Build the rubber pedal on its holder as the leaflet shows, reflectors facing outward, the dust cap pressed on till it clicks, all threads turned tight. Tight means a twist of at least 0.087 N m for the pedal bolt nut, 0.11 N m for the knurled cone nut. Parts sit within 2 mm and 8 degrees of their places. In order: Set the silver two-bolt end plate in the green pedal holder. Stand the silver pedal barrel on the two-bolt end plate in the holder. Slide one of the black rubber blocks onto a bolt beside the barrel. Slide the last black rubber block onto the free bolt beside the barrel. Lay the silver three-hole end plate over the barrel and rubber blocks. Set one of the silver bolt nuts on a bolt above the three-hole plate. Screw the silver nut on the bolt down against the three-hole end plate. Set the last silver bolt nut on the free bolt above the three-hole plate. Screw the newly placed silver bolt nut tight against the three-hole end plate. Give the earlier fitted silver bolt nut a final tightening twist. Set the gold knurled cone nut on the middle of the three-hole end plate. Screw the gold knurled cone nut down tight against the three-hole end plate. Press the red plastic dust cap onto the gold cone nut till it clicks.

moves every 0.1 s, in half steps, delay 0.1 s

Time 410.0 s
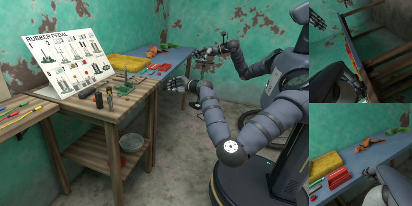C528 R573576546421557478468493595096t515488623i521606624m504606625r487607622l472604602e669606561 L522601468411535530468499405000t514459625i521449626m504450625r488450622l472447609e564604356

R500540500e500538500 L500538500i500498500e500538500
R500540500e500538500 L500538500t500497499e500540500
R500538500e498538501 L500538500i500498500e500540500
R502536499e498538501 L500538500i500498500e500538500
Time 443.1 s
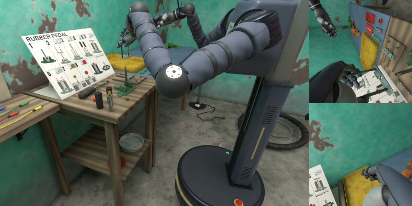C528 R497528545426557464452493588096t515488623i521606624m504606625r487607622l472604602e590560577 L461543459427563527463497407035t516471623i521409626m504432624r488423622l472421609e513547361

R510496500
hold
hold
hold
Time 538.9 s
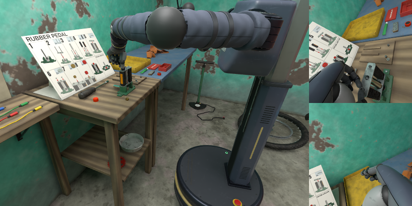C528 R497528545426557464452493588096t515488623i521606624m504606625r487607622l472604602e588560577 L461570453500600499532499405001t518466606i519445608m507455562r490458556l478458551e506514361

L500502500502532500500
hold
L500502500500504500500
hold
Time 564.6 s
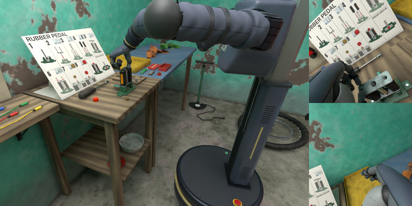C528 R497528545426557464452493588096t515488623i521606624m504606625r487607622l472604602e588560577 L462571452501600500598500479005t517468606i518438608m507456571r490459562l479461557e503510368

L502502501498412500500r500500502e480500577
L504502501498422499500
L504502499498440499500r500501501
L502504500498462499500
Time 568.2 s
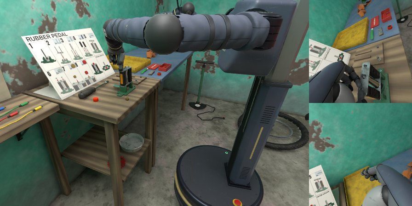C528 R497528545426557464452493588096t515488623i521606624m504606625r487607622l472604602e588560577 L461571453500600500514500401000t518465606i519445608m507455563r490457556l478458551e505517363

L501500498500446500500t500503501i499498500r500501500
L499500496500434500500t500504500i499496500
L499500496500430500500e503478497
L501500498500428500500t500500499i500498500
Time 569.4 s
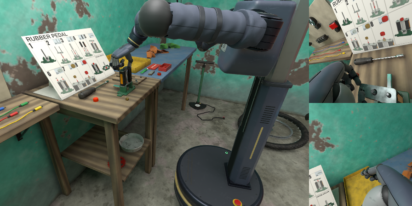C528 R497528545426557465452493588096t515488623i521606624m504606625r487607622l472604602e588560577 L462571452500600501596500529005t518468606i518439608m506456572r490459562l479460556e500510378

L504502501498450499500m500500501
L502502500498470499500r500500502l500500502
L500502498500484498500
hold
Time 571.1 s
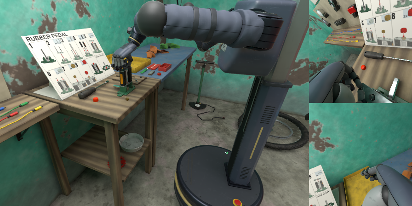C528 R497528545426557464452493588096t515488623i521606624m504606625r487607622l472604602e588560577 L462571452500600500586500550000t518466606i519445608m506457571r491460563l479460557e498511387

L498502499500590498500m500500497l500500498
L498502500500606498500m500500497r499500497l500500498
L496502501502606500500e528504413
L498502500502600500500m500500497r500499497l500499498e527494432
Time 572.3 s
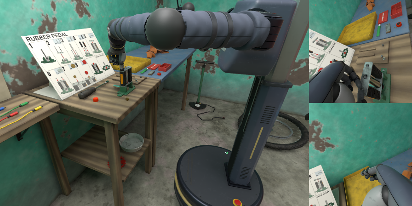C528 R497528545426557464452493588096t515488623i521606624m504606625r487607622l472604602e588560577 L461571453500600499522500402000t518465606i519445608m506455563r490458556l478458551e505514362

L500502500500516500500
hold
hold
L500502498498494500500t500497499i500504498
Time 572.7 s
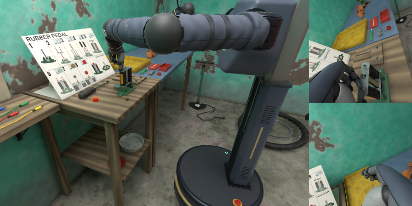C528 R497528545426557464452493588096t515488623i521606624m504606625r487607622l472604602e588560577 L461571453500600500511500401000t518465606i519445608m506455563r490457555l478458551e505517363

L500502498498486500500t500499500i500501500
L500500498500466500500t500501500i500499500
L499500496500446500500t500503500i500497500
L501500496500436500500t501504501i500496500
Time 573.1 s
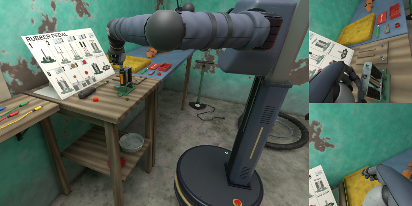C528 R497528545426557464452493588096t515488623i521606624m504606625r487607622l472604602e588560577 L461571453500600499530499405001t517466606i519444608m506455563r490457555l478458551e505515362

L501500498500432500500t500503500e504482493
L501500498500428500500t500499499
L500500498500422500500t500498499
L500500500500416500500i499499500
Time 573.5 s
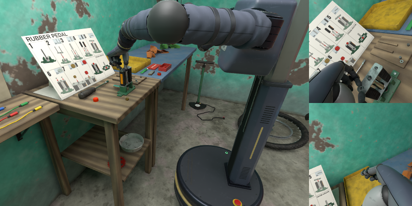C528 R497528545426557464452493588096t515488623i521606624m504606625r487607622l472604602e589560577 L461571452500600499579499439004t518468606i519441608m506455563r490457555l478458551e506511361

L502500500500410500500e481490548
L502500500500406500500
L501498498498404500500
L502500500498406500500i500498500m500500501r500501501l500500501e477498582
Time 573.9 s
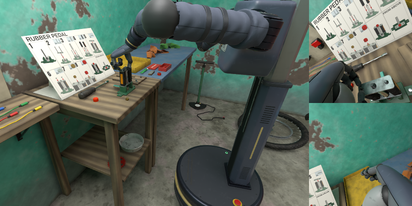C528 R497528545426557465453493588096t515488623i521606624m504606625r487607622l472604602e588560577 L462571452500600500600500495004t518467605i518440608m506455563r490457555l478458551e503510369

L504502499498416500500t500500501m500501505r500502504l500502504
L504500499498428500500m500501505
L502502500498450499500r500501503l501501502
L502504500498470499500l501500501
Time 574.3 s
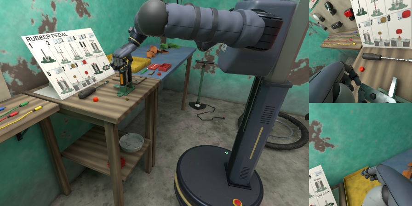C528 R497528545426557465453493588096t515488623i521606624m504606625r487607622l472604602e588560577 L462571452499600500586501552005t518467606i518439608m506456568r490459559l478460554e499510385

L502502500500486498500m500500501r500500501
hold
L500502500500498500500
Li500500501
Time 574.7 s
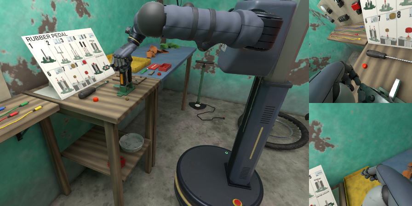C528 R497528545426557464452493588096t515488623i521606624m504606625r487607622l472604602e588560577 L463571452500600500580500560005t518467606i518439607m506457569r490459560l478460555e498511388

hold
hold
L498502500500502500500t500495500i500505500m500500506r500501506l500501505
hold
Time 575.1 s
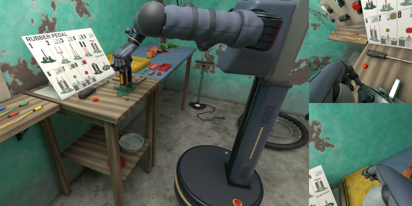C528 R497528545426557464452493588096t515488623i521606624m504606625r487607622l472604602e588560577 L463571452500600500580501560004t518467606i518439608m506457569r490459561l478460555e498512389

L500502498500502500500t500501500i500505500
L500502498500502498500i501505500
L498502499500502498500t500499499i500502499
L500502500500504500500t501493497i501504498m500500497r500500497l501500498
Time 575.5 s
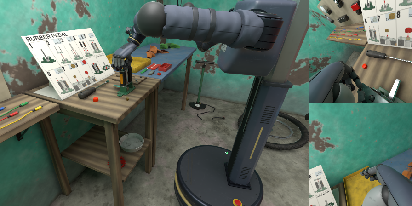C528 R497528545426557464452493588096t515488623i521606624m504606625r487607622l472604602e588560577 L462571452500600499581500559001t518467606i519445608m506457574r490460566l478461560e498511388

L500502500500508500500t501489495i501506496
L498500500500514500500i501507496m500500497r500500497l501499497e502488491
L498500500500538500500t501489495i502509495m500500497r500500497
L498502499500566500500m500500497r500500497l501500498
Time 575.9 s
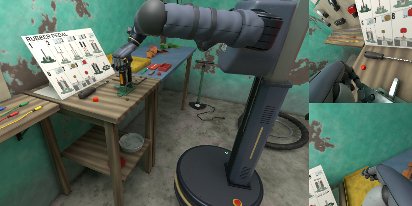C528 R497528545426557464452493588096t515488623i521606624m504606625r487607622l472604602e588560577 L462571452500600499586501550000t518465606i519445607m506456571r490460563l479460557e498510387

L498502499502590500500m500500497r500500497l500500498
L496502501501606498500m500500497r500500497l500500498e524500412
L497502503500606500500
L499502502500600500500m500500497r500499497l500499498e526492436
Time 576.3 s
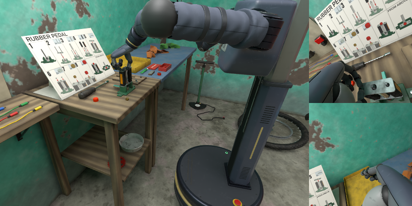C528 R497528545426557464452493588096t515488623i521606624m504606625r487607622l472604602e588560577 L461571452501600499599499483000t518465606i521445608m506456567r490460559l479460554e502510372

L499502502502590500500
L499502502502578500500
L499502502502572500500m500499498r500499499l500499498
L500502502502570500500
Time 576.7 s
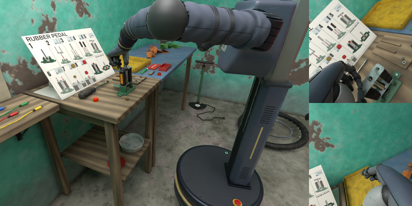C528 R497528545426557464452493588096t515488623i521606624m504606625r487607622l472604602e588560577 L461571453500600499568499426000t518465606i521445608m507456564r490459557l478459552e506509361

L500502502500570500500
L500502502500570500500t502490495r500499499
L500502502500554500500
L500502500500536500500
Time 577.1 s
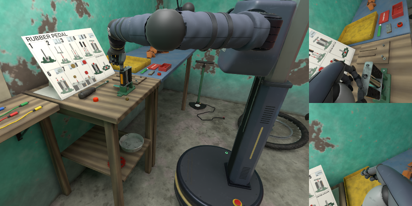C528 R497528545426557464452493588096t515488623i521606624m504606625r487607622l472604602e588560577 L461571453500600500523500403000t518465606i520445608m507455563r490458556l478458551e506515361

L500502500500518500500
hold
hold
L500502500500496500500t501492496i500508496
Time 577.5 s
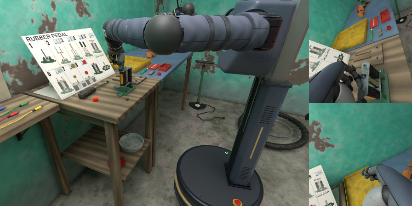C528 R497528545426557464452493588096t515488623i521606624m504606625r487607622l472604602e588560577 L461571453500600500512500401000t518465606i521445608m507455563r490458556l478458551e505518363

L500502498498488500500t501497499i500503499
L500500498498466500500t500501500i500499500
L500500498500446500500t500503500i500498500
L499500496500434500500t500504500i500496500
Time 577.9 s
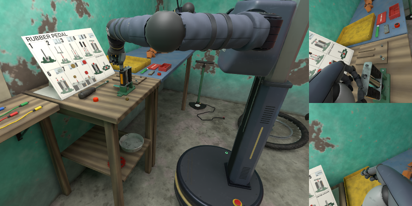C528 R497528545426557464452493588096t515488623i521606624m504606625r487607622l472604602e588560577 L461571453500600499530499404001t517465606i520444608m507455563r490458556l478458551e505516362

L501500496500430500500
L501500498500428500500t501500500
L500498498500424500500t500499500i500498500
L500498500500420500500
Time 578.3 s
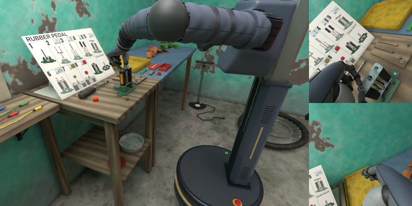C528 R497528545426557464452493588096t515488623i521606624m504606625r487607622l472604602e588560577 L461571452501600500574499433004t518468606i520441608m507455563r490458556l478458551e506510360

L502500500498414500500i500498500m500500501r500500501l500500501
L502500500498408500500i499499500m500501505r500500503l500501504
L502500500500406502500i498499500m500502507r500501504l500501503
L502500500500406500500m500501507r500503504l501503503e477498582
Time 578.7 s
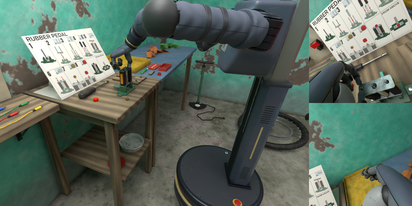C528 R497528545426557464452493588096t515488623i521606624m504606625r487607622l472604602e588560577 L462571452500600500600500493004t518467606i520439608m507456566r490458558l478459553e503509369

L504502499498414499500r500502505l501502503
L504502499498426500500l501501504
L504502501498446500500r500500502
L502502500498468499500
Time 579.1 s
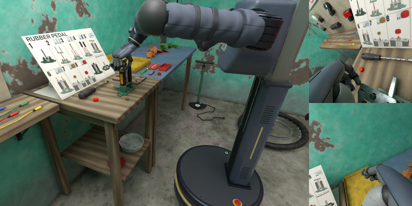C528 R497528545426557464452493588096t515488623i521606624m504606625r487607622l472604602e588560577 L462571452499600500584501554005t517468606i518438608m506457572r490460564l479461558e498510387

L500502500500484498500
L502502500
hold
Li500500501
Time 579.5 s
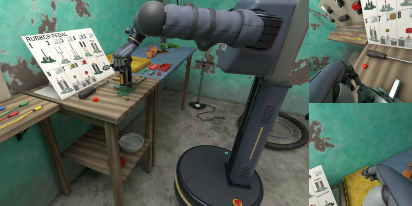C528 R497528545426557464452493588096t515488623i521606624m504606625r487607622l472604602e588560577 L462571452500600500580500560004t517467606i518439607m506457572r490460564l479461558e498511389

Lt500497500i500503500m500500503r500500502l500500501
Lt500495500i500504500
L498502500500502500500t500501500i500505500l500500501
Lt500502500i500504500
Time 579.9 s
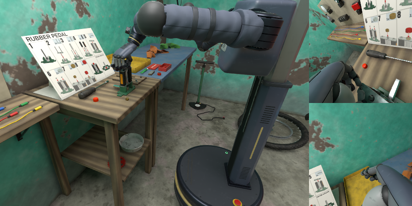C528 R497528545426557464452493588096t515488623i521606624m504606625r487607622l472604602e588560577 L463571452500600500580500560001t517465606i518442607m507457574r490460565l479461559e498511389

L498502499500502498500i500504500
Li500504500
L500502500500502500500i500504500
L502502500500506500500t500497499i500501499m500499499
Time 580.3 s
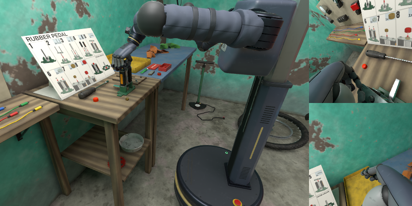C528 R497528545426557464452493588096t515488623i521606624m504606625r487607622l472604602e588560577 L462571452500600500581500559001t517468606i519446608m507457574r490460566l479461559e498511388

L500502500500514500500t501493497i501504497m500500497r500499498l500499498
L500502500500536500500t501489495i502508495m500500497r500500497l501500497e505490470
L498502500500564500500t501491496m500500497l501499497
L496502501500590500500t501490496i502510495m500500497r500500497l501499498
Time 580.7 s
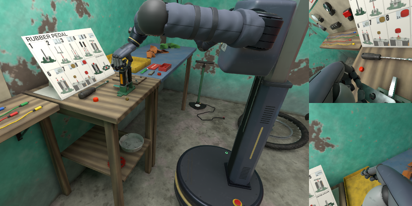C528 R497528545426557464452493588096t515488623i521606624m504606625r487607622l472604602e588560577 L462571452500600499591500541000t518466606i520445607m507457571r490460563l479461557e499510385

L497502503501606498500m500500497r500500497l500500498e524498412
L499502502501606498500i498510494m500500497l500500498
L499502502500600500500t503490495m500500497r500500497l500500498e525498434
L499502502500592502500e521494452
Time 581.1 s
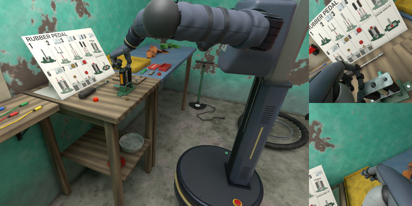C528 R497528545426557464452493588096t515488623i521606624m504606625r487607622l472604602e588560577 L461571452501600499591499458000t517466606i520445608m507457567r491460560l479460554e504509365

L498502500502580500500i501510494m500500497r499499497l500499498
L498504500502572500500
L499504502502570500500
L500502502502570500500m500499498r500499499l500499499
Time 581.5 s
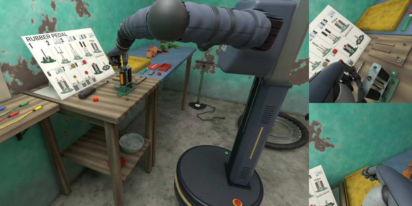C528 R497528545426557464452493588096t515488623i521606624m504606625r487607622l472604602e588560577 L461571453500600499558499419000t518466606i520446608m507457564r490459557l478459552e506510361

L500502502502570500500
L500502502500556498500
L500502500500536498500m500499500r500498499
L500502500502518500500
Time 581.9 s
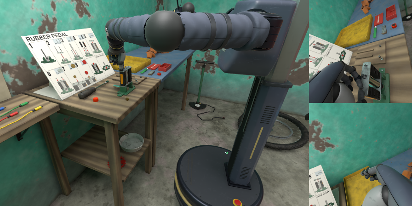C528 R497528545426557464452493588096t515488623i521606624m504606625r487607622l472604602e588560577 L461571453500600499517499401000t518465606i521446608m507456563r490458556l478458551e505516362

hold
L500502498500502500500
hold
hold
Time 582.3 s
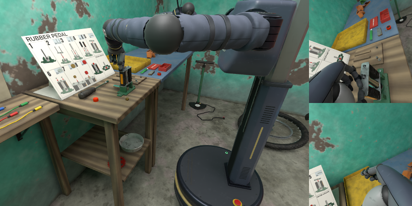C528 R497528545426557464452493588096t515488623i521606624m504606625r487607622l472604602e588560577 L461571453500600500511500401000t518465606i521446608m507455563r490457556l478458551e505517363

Lt502492496i500509495
Lt501497498i500503498
Lt500501500i500499500
Lt500502500i501498500
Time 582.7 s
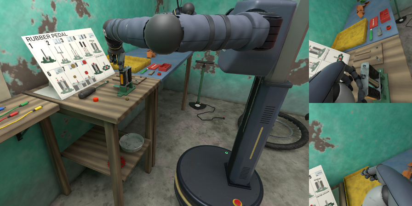C528 R497528545426557464452493588096t515488623i521606624m504606625r487607622l472604602e588560577 L461571453500600500511500401001t518466606i520445608m507455563r490457556l478458551e505517363

Lt500504500i500497500
L500502500t500505500i500496500
Li499491500m500501505r500501502l500500502
Lt500501500i499490501m500502507r500502506l501502505
